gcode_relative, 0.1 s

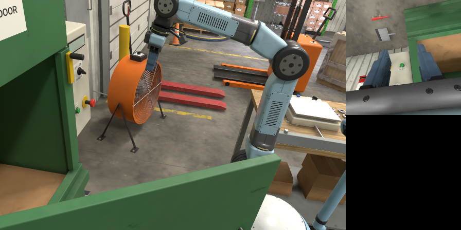R 624 -30 1395, 18 0 -98, 0 100 0, 47. Camera 479 895 1758, 4 -85 -52, -99 -11 12

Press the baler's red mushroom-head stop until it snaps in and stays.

G91 G1 X18.8 Y-12.2 Z-19.0 A-0.3 B-2.1 C0.1 S6.6
